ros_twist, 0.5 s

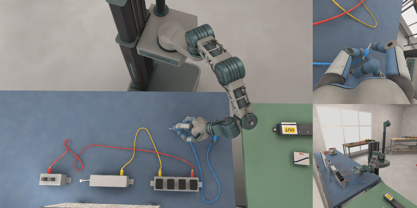R 269 -456 46, -75 -16 -64, -21 98 0, 9, tips 0 -11 158, 37 0 158, 0 17 159, 24 0 99. Base. Camera 307 -721 1292, -15 27 -95, 94 35 -5

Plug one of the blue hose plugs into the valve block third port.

twist: {linear: {x: 0.000, y: -0.004, z: 0.004}, angular: {x: 0.00, y: 0.00, z: 0.04}}
gripper: {position: 0.000}
thumb: {thumb_x: 0.000, thumb_y: 0.000, thumb_z: 0.000}
index: {index_x: 0.000, index_y: 0.000, index_z: 0.000}
middle: {middle_x: 0.000, middle_y: 0.000, middle_z: 0.000}
ring: {ring_x: 0.000, ring_y: 0.000, ring_z: 0.000}
cmd_vel: {linear: {x: 0.000, y: 0.000}, angular: {z: 0.000}}
